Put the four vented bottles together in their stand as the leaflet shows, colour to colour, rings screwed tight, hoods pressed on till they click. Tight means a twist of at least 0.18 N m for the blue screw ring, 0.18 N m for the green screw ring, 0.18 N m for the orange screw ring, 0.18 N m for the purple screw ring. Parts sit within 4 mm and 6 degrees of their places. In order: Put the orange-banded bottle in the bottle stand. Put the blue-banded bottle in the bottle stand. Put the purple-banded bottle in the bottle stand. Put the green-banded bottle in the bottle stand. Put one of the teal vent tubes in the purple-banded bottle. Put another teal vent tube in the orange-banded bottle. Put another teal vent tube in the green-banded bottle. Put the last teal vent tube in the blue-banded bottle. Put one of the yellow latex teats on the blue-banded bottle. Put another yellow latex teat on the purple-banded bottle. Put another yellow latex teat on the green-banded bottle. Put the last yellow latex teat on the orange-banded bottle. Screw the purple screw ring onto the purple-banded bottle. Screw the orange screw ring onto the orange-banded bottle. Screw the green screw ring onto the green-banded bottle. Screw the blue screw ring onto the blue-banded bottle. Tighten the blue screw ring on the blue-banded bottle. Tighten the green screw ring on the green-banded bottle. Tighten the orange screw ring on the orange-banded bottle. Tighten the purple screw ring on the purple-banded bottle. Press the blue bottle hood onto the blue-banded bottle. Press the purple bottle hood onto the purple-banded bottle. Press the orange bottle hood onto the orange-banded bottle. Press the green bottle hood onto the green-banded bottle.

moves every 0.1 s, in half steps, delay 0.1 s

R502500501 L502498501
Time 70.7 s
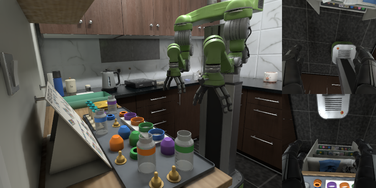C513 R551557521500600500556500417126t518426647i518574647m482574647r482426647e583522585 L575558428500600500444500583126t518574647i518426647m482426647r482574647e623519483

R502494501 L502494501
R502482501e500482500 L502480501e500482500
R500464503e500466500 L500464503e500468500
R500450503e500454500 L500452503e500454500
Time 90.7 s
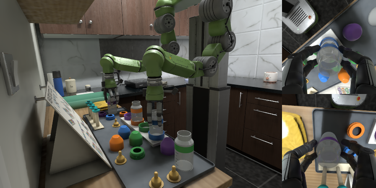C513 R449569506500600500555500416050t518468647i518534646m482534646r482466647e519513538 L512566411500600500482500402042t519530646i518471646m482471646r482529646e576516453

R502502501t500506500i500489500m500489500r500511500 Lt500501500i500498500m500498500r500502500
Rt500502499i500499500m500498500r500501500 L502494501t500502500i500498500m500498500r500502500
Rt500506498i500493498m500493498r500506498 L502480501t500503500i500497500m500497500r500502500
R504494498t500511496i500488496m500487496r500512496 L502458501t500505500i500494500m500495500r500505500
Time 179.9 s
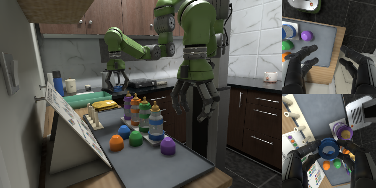C513 R470538458500600501593500536036t519474645i518526646m482526646r482473646e517494517 L535541364500600500559500419055t518535647i518464647m482465646r482535646e572494430

R552500447498390499500
R552498447498390499500
R552498447498388499500
R552498447498388499500
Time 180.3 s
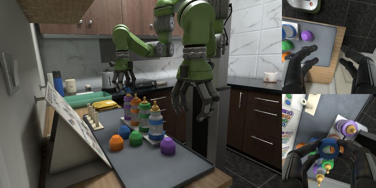C513 R481538446500600501538499592036t519474645i518526646m482526646r482473646e520490511 L535541363500600500559500419055t518535647i518464647m482465646r482535646e572494430

R551498448497390500500
R551498448497390500500
R551498448498390499500
R549498447500390500500
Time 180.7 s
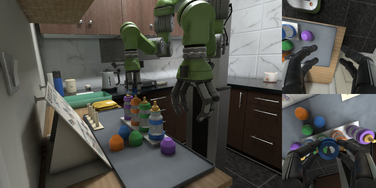C513 R492538435500600501460499592036t519474645i518526646m482526646r482473646e523485505 L535541364500600500559500419055t518535647i518464647m482465646r482535646e572494430

R550498445497390500500e512492461
R552498447497390500500e512498461
R551498448498390499500
R551496448498390499500
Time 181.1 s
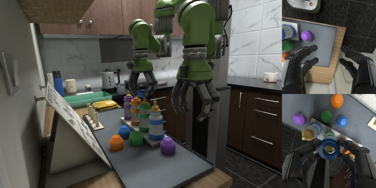C513 R502538423500600501406499535036t519474645i518526646m482526646r482473646e526482496 L535541363500600500559500419055t518535647i518464647m482465646r482535646e572494430

R551498448498390499500
R544500453497406500500
R531502466497428500500
R519502482498456499500
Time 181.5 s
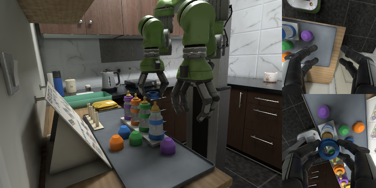C513 R512539412499600501407500464036t519474645i518526646m482526646r482473646e529477488 L535541363500600500559500419055t518535647i518464647m482465646r482535646e572494430

R509500495498482499500
R503498502
R501498506497500500500
Re498530496
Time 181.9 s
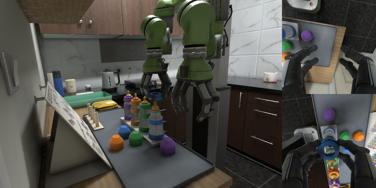C513 R512539412500600500408500460036t519474645i518526646m482526646r482473646e529477488 L535541364500600500559500419055t518535647i518464647m482465646r482535646e572494430

Re498528493
Re498524493
R500498503
Re498520493
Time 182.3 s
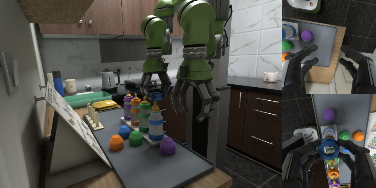C513 R512539411500600500408500461036t519474645i518526646m482526646r482473646e529478488 L535541363500600500559500419055t518535647i518464647m482465646r482535646e572494430

Re498520493
Re498514493 L501496506
Re498508493
Re498508493 L499498504
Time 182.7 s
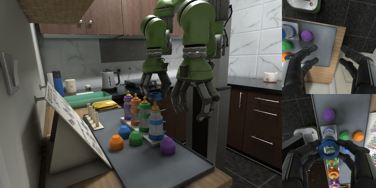C513 R512539412500600500408500461036t519474645i518526646m482526646r482473646e529479488 L535541364500600500559500419055t518535647i518464647m482465646r482535646e572494430

Re498508493
Re498508493
Re498508493
Re498508493
R502502504499500502500
R502514507489500507500
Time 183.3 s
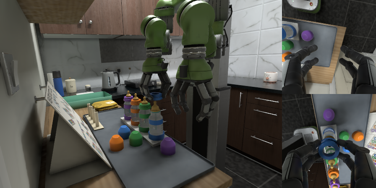C513 R512539411499600499408499461036t519474645i518526646m482526646r482473646e529479488 L535541364500600500559500419055t518535647i518464647m482465646r482535646e572494430

R505528509482500514500e518558542 Le500498497
R506538512476500517500
R506538512478500516500
R505532509482500514500
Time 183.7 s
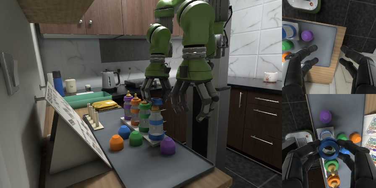C513 R513546413489598485409484462036t519474645i518526646m482526646r482473646e533492498 L535541364500600500559500419055t518535647i518464647m482465646r482535646e572494430

R504526505487500510500
R502520501
R498514499
R497508498
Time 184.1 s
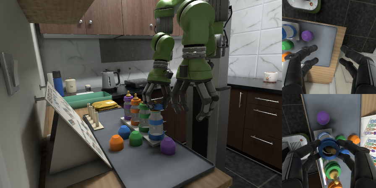C513 R513551412485597479410478463036t519474645i518526646m482526646r482473646e535496502 L535541364500600500559500419055t518535647i518464647m482465646r482535646e572494430

R495504496505500496500
R495504496516500489500
R495506496525500481500
R497506498526500480500
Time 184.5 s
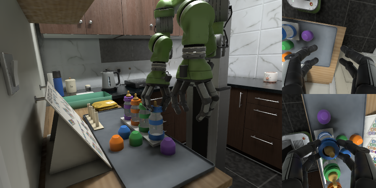C513 R512553411492599490409489461036t519474645i518526646m482526646r482473646e532492494 L535541364500600500559500419055t518535647i518464647m482465646r482535646e572494430

R498508499521510483500
R500510503511552489500
R501512506504592495500
R502512507500612500500
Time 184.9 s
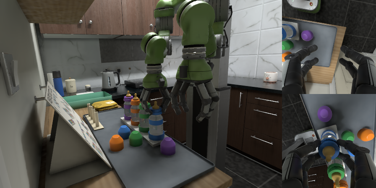C513 R512554411500600500400500494036t519474645i518526646m482526646r482473646e529488487 L535541364500600500559500419055t518535647i518464647m482465646r482535646e572494430

R502512507499616502500
R502512507500618500500
R501512506500618500500
R501512506501618498500
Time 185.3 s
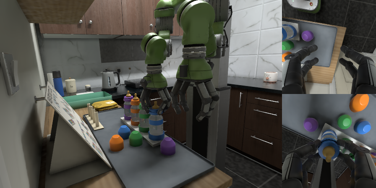C513 R512554411500600499429500570036t519474645i518526646m482526646r482473646e529492487 L535541364500600500559500419055t518535647i518464647m482465646r482535646e572494430

R502512507501618498500
R502512507500616500500
R502512507502616501500
R502512507503618500500
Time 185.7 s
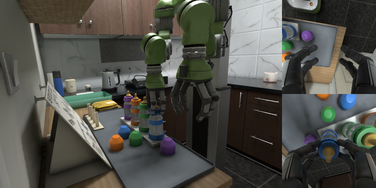C513 R512554411500600499504501600036t519474645i518526646m482526646r482473646e529495487 L535541364500600500559500419055t518535647i518464647m482465646r482535646e572494430

R504512505501618498500
R501512506500618500500
R502512507500618500500
R502512507501616498500
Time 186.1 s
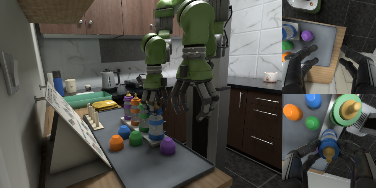C513 R512554411500600499578501563036t519474645i518526646m482526646r482473646e529498487 L535541364500600500559500419055t518535647i518464647m482465646r482535646e572494430

R502512507501616498500
R501512506501618498500
R501512506502618501500
R502510507502616501500
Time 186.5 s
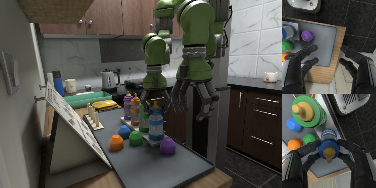C513 R512554411500600500599500484036t519474645i518526646m482526646r482473646e528501486 L535541364500600500559500419055t518535647i518464647m482465646r482535646e572494430

R502510507500616500500
R501512506500618500500
R501512506501618498500
R502510507501618498500
